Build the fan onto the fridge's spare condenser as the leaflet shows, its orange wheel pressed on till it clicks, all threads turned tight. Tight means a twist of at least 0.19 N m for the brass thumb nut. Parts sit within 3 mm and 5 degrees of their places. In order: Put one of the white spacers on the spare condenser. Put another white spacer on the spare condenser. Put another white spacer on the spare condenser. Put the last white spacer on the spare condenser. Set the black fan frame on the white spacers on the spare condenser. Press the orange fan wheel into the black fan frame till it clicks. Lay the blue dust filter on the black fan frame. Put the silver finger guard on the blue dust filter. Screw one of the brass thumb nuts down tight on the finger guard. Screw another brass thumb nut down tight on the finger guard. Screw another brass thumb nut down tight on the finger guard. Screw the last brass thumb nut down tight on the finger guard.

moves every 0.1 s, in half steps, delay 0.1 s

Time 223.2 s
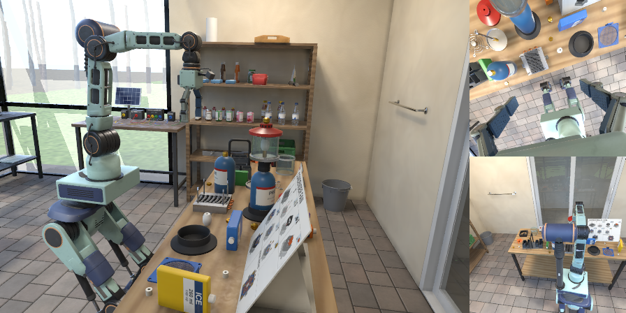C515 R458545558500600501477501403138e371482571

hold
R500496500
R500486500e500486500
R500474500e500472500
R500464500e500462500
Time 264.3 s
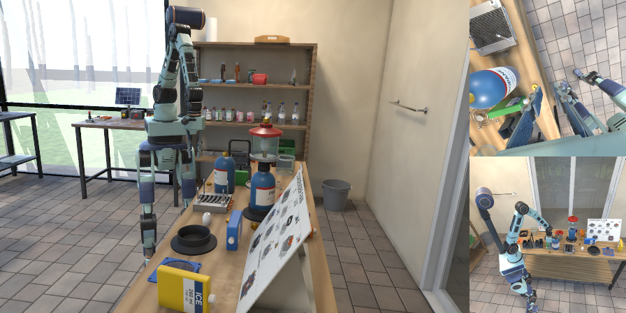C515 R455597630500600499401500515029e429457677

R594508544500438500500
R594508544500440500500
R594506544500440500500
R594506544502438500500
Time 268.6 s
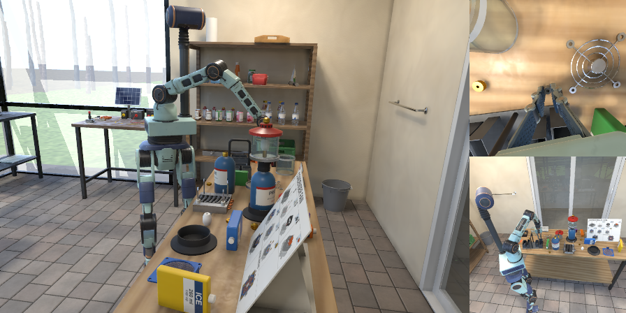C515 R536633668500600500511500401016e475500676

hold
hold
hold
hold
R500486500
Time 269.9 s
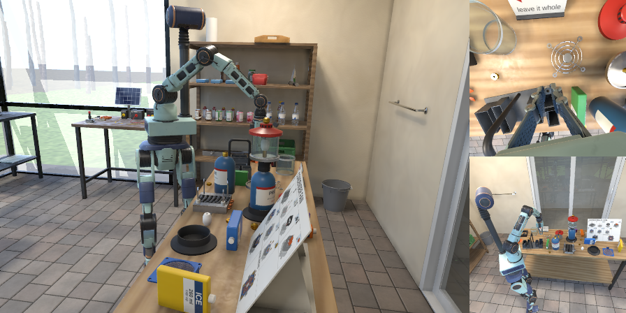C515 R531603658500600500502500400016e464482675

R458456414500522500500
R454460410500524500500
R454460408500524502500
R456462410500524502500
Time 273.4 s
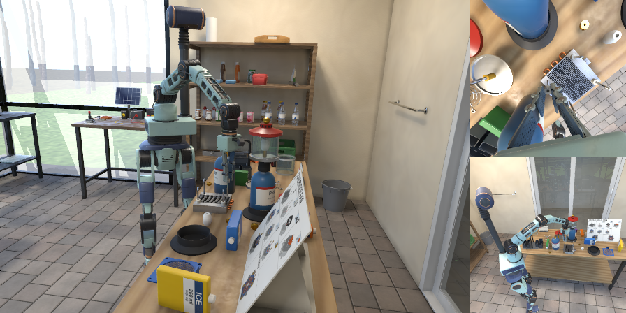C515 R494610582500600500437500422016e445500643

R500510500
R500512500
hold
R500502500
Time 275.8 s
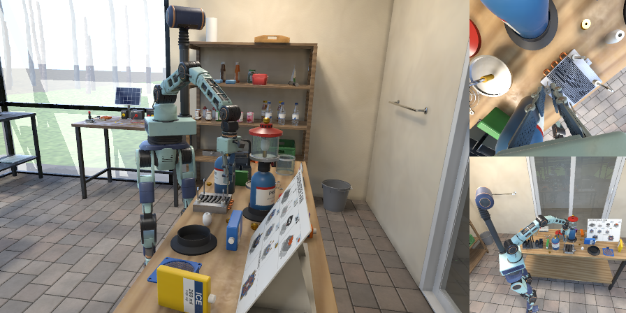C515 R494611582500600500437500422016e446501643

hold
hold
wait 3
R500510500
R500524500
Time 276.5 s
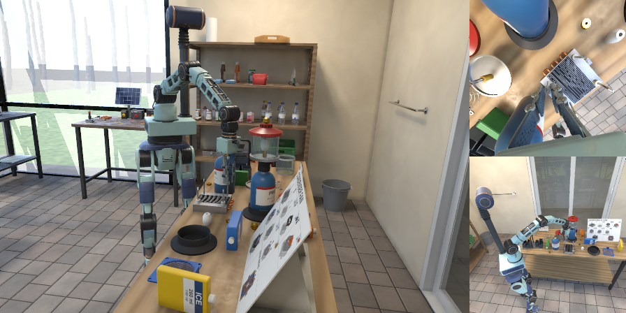C515 R494612582500600500437500422016e446501643

R500538500
R500546500
R500544500
R498534500
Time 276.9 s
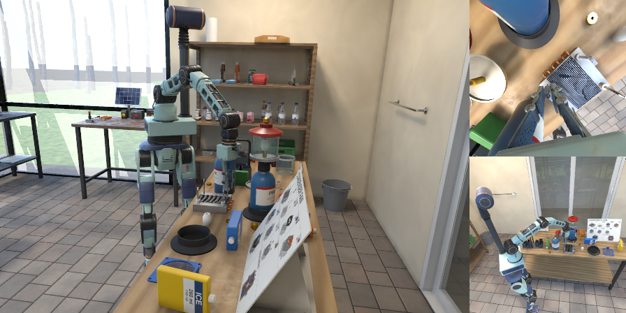C515 R494620582500600501437500422016e447506642

R498522500
R500514500500500500510
hold
hold
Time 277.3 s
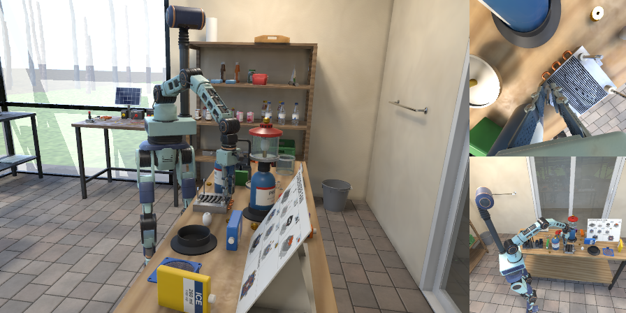C515 R494625582500600500437500422020e447509641

hold
R500500500
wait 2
R500486500
R500468500
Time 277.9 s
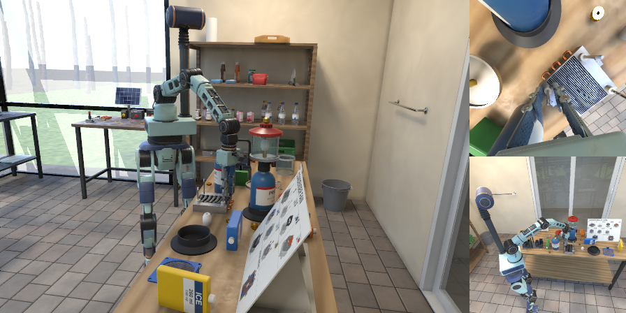C515 R494625582500600500437500422026e447510641

R500442500
R500422502500500500503
R500404508500496500500
R500398518500494500500
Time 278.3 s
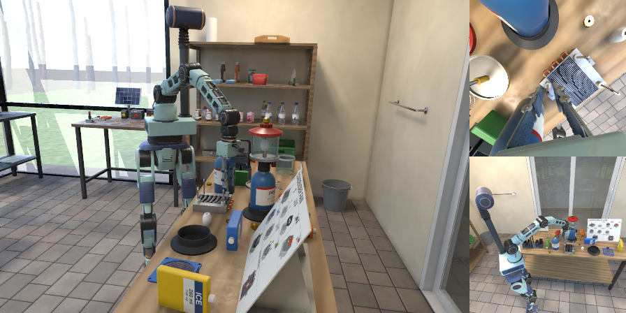C515 R494613582500600500437500422028e446502643

R502398530500490500500
R504406542502486500500
R506416556502482500500
R506426572502476502500
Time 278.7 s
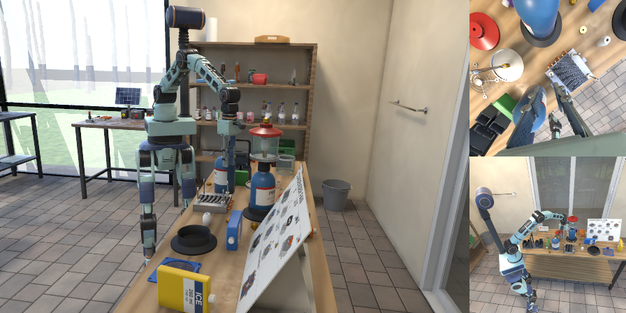C515 R494591588501600500443500418029e442486650

R506450588502470502500
R508474598500468500500
R510490604500466500500
R510496606502466502500
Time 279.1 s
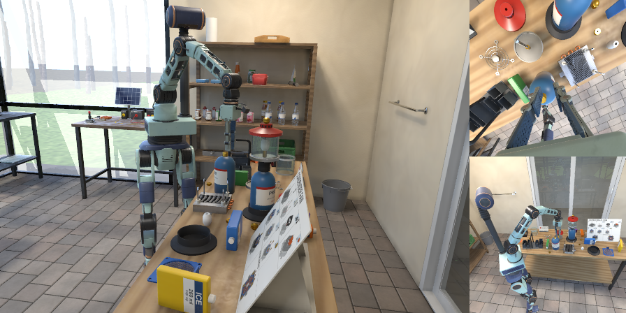C515 R496580606501600499462500408029e438471661

R510500604502464502500
R510500606502464500500
R508500608502464500500
R508500604502466500500
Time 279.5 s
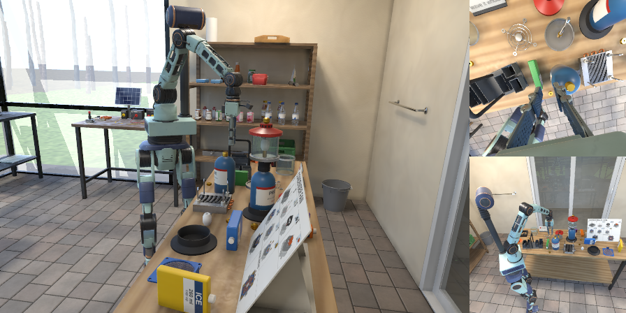C515 R498579630500600499488499401029e435462672

R510500604502466500500
R510498604502466502500
R510498608502464502500
R508500608502464500500
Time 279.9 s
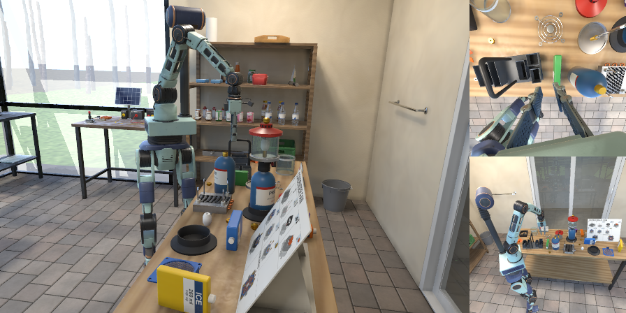C515 R499579653500600500514500401029e434457681

R508500608500464500500
R510500606500464500500
R510500606502464500500
R510500604502466500500
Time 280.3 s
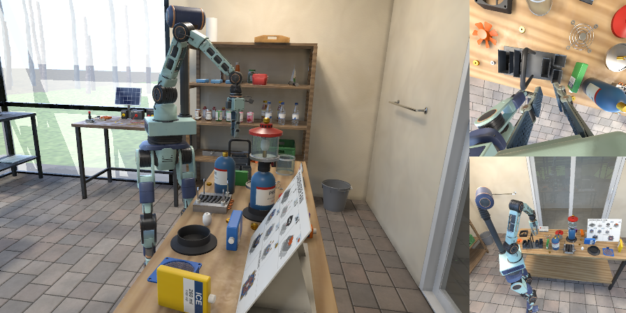C515 R501579676500600499541499409029e433454689

R510504606502466500500
R508512606502464500500
R508526604502466500500
R508536598500468500500
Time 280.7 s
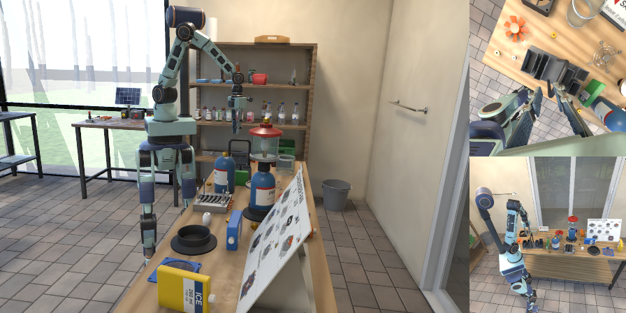C515 R503580700500600500564500423029e436453694

R508550592502470500500
R508558586502472500500
R508564584502472500500
R508568584500472500500
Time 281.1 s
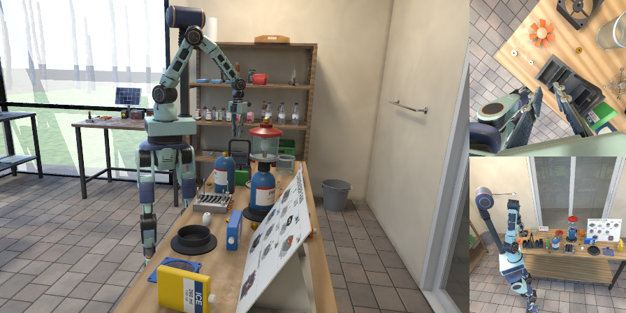C515 R504590720500600500580500440029e447458698

R506574572500476500500
R506580560502480498500
R504584540502486498500
R502580524500492498500
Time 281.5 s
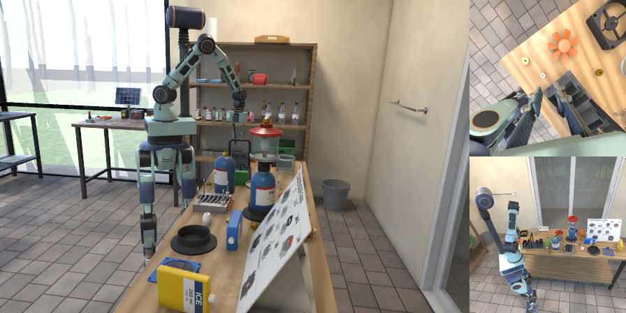C515 R506607736500600500590500456029e462468704

R500564512500496498500
R500538504
R500518500
R500506500
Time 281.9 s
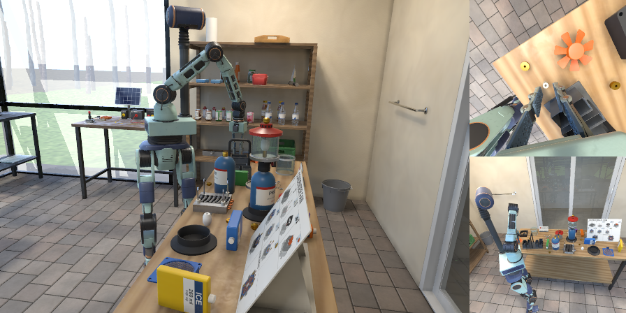C515 R506621740500600500591500459029e470476709

hold
hold
hold
R494512500
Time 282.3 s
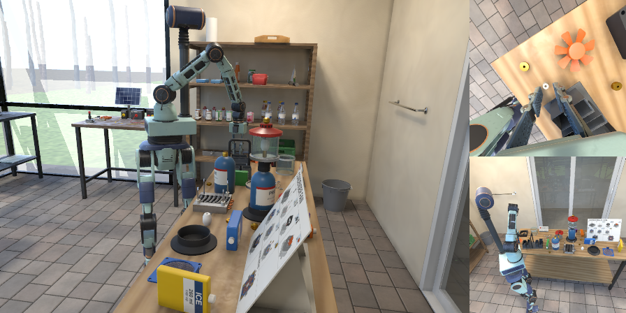C515 R506622740500600500591500459029e471477709

R488528502
R490542502
R494548500
R498538500
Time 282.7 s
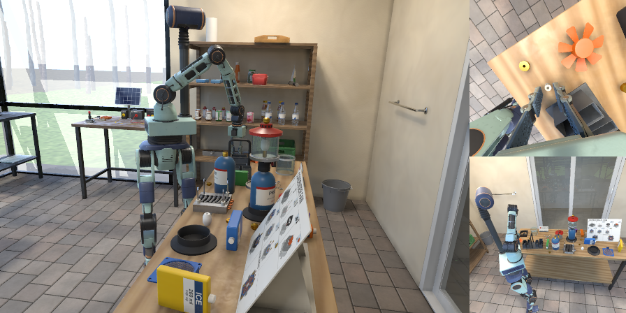C515 R504629740500600500591500459029e473480712

R500522500
R500508500
hold
hold
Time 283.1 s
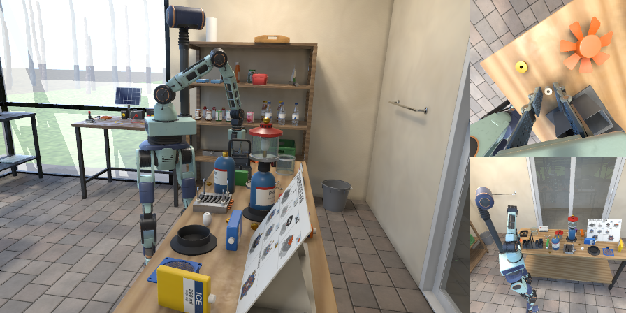C515 R504633740500600500591500459029e476484714

R500500500500498500481
hold
hold
hold
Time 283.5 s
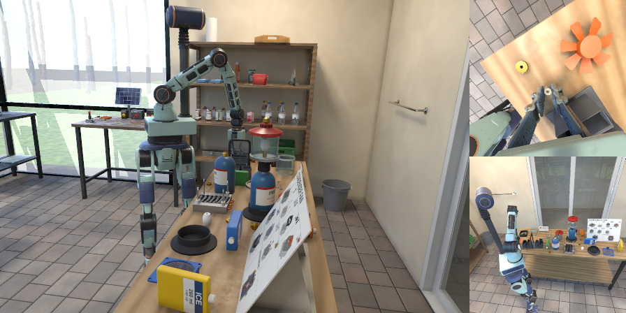C515 R504633740500600500592500460017e476484714

hold
R500500500500500500494
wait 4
R500486500
R500468498
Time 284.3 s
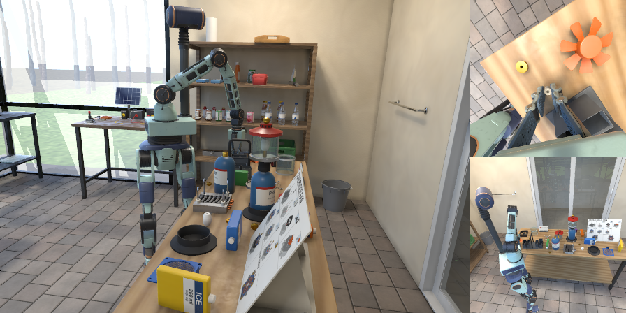C515 R504633740500600500592500460016e476484714

R498442496
R498420492
R496404486500502502500
R494400478
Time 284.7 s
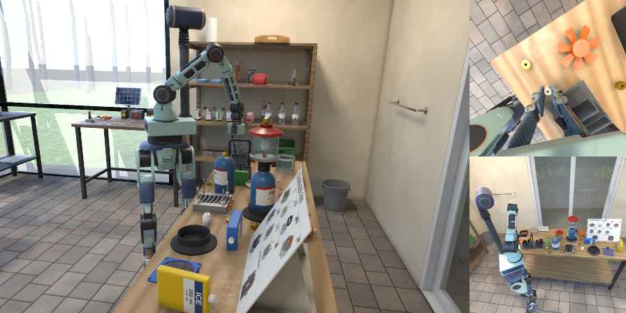C515 R504621739501600500592499460016e469475710

R492402462500502502500
R486412446500504502500
R484420432
R480430422500504502500
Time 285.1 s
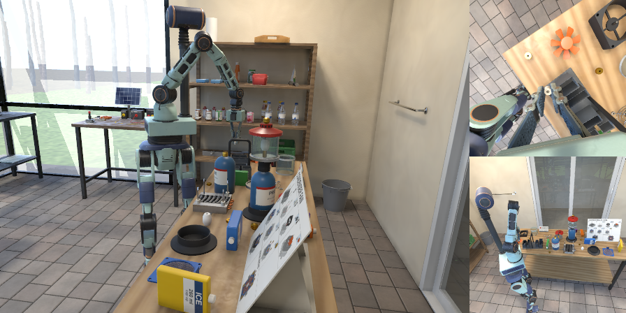C515 R502600731501600500591499458016e454462701

R480432416500504502500
R480436416500504502500
R480442414500504502500
R478454410500504500500
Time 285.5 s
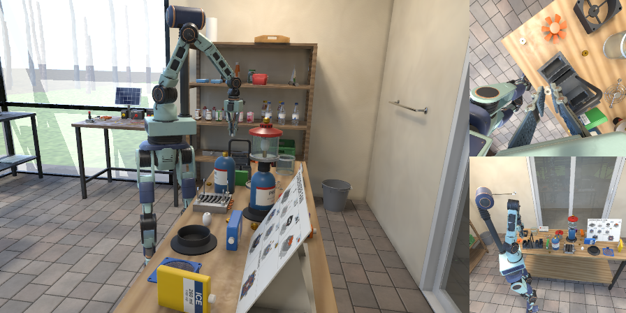C515 R498585714500600500590500456016e437454695

R476474402500506500500
R474492396500506502500
R476502396498506502500
R476502394498506500500
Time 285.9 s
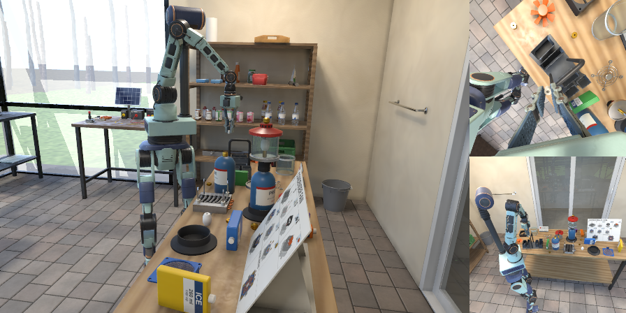C515 R493578693500600501588500452016e426451692

R474502396498504500500
R474502394498504500500
R476502396498506500500
R476502394500506500500
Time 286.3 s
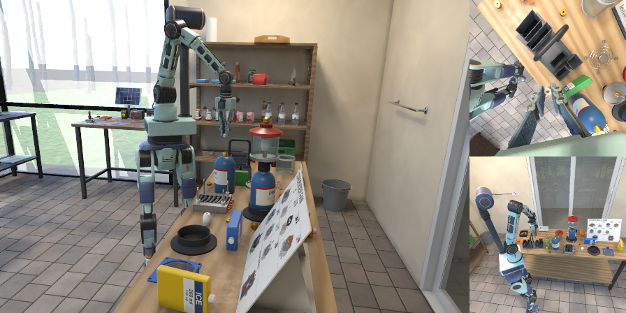C515 R487579670500600501586500449016e423451686

R474500394498506500500
R474500396498506500500
R476502398
R476502396498504502500
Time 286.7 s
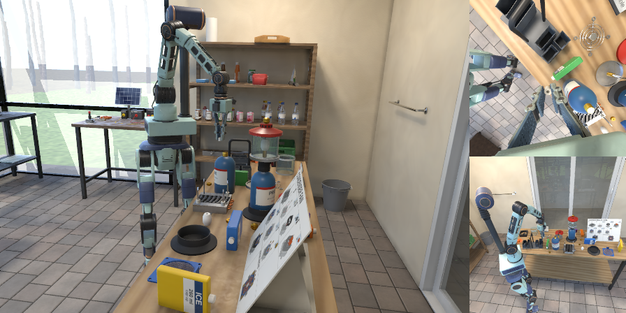C515 R482579647500600501584500445016e420454677

R474502394498506500500
R474502396498506500500
R474504398498506500500
R476508396500506500500
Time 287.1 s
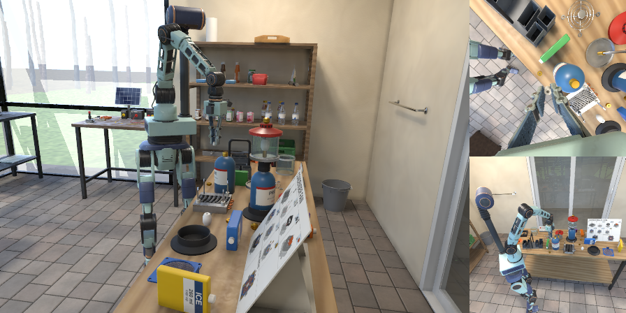C515 R477579624500600501582500442016e418460667

R478524402500504500500
R478542408498504500500
R480560418498504500500
R484572428498504500500
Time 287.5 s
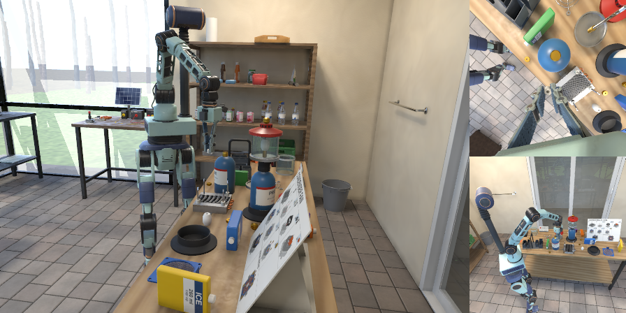C515 R471585602500600501579501439016e418469654

R486576438
R488570448496502500500
R492554466
R498538486
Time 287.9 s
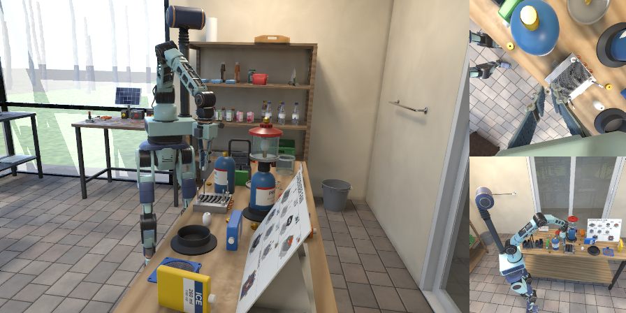C515 R468600588499600501578501437016e420483643

R502518498
R502506500
R500502500
hold
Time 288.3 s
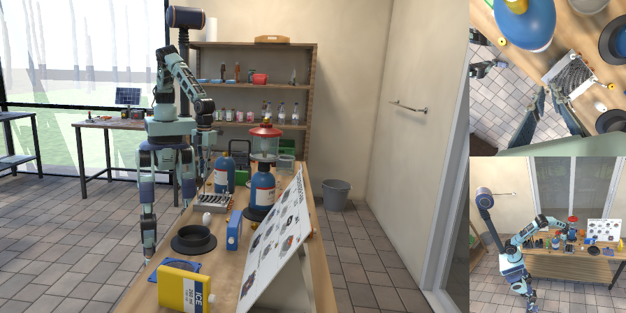C515 R468605586500600500578500437016e420486641

hold
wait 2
R502502500
R504506502
R504508502
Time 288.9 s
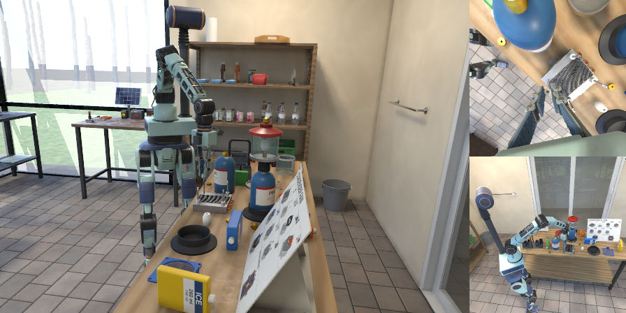C515 R468606586500600500578500437016e420486641

R502510502
R502510500
R500512500
R500510500
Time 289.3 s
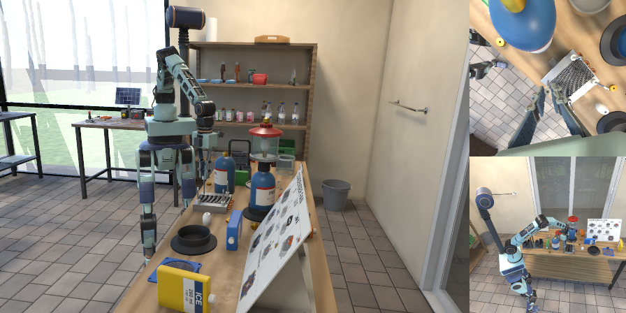C515 R468608586500600500578500437016e421487640

R500510500
R500510500
R500510500
R500510500
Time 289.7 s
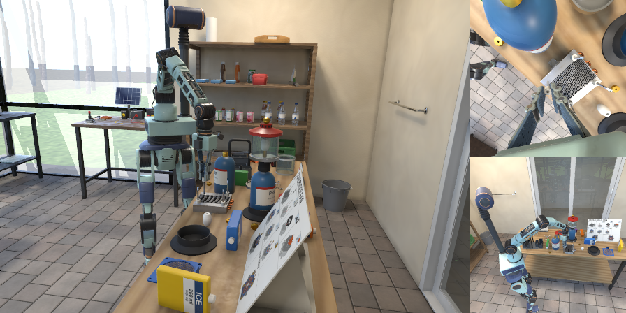C515 R468610586500600500578500437016e421488639

R500510500
R500508500
hold
hold
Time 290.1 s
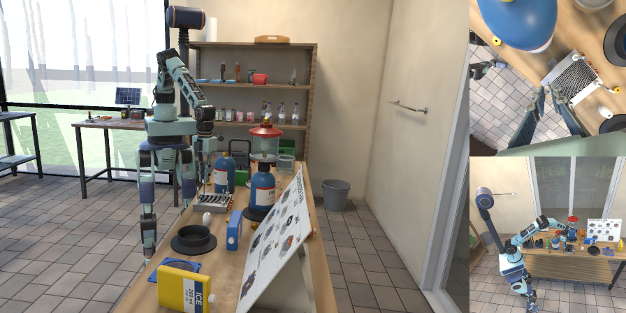C515 R468612586500600500578500437016e422490639

hold
R500512500
R500524500
R500536500
R500542500
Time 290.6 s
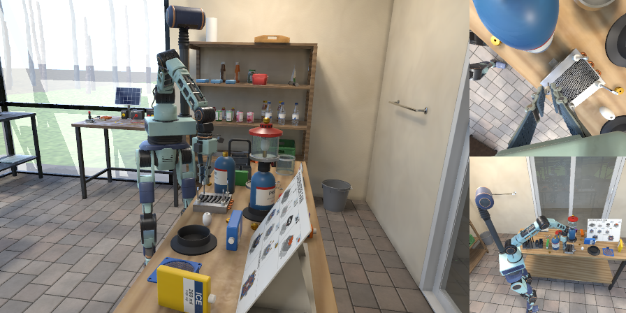C515 R468615586500600500578500437016e422491638

R500540500
R500532500
R500522500
R500512500500502500510
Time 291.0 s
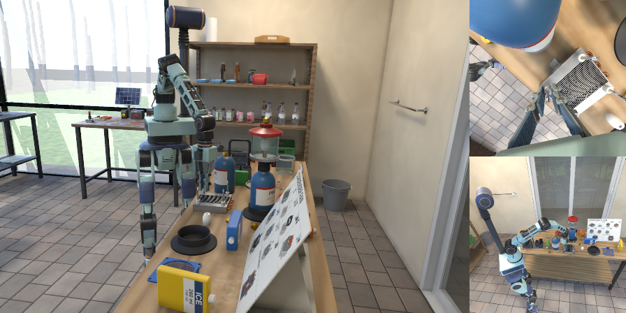C515 R468623586500600500578500437016e424496636

R500506500
R500502500
hold
hold
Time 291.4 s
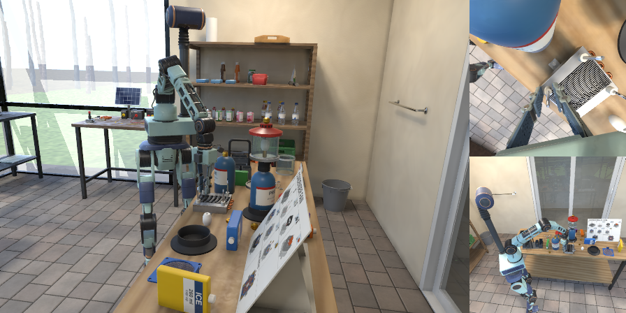C515 R468625586500600500577500436026e424497635

hold
R500486500
R500468500
R500442500
R500420502500500500540
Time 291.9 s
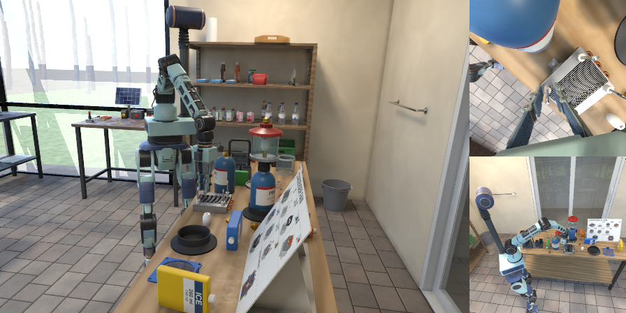C515 R468622586500600500577500437026e424495636

R506404510500500500540
R516400520502502500540
R526406536502506498540
R536412548502510498540
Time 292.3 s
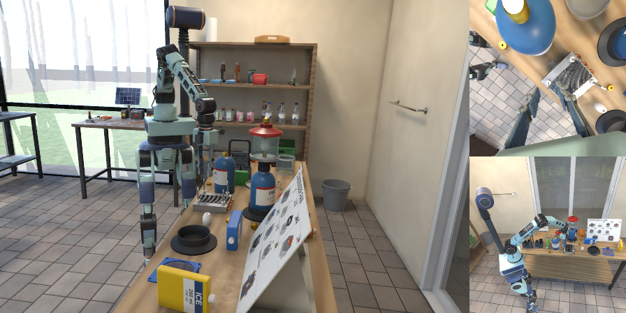C515 R470602588500600500577500436047e421483643

R540418554502510500540
R544426556502510500540
R552444568502512500540
R558464578502516498534
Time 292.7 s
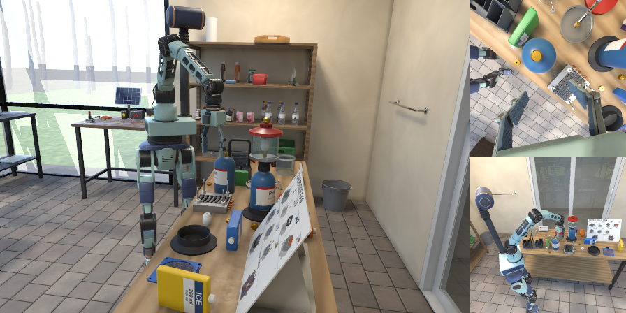C515 R478584599501600500572499430104e422472653

R560486582504516498500
R562496584504516498500
R564502586502516498500
R564504586502516498500
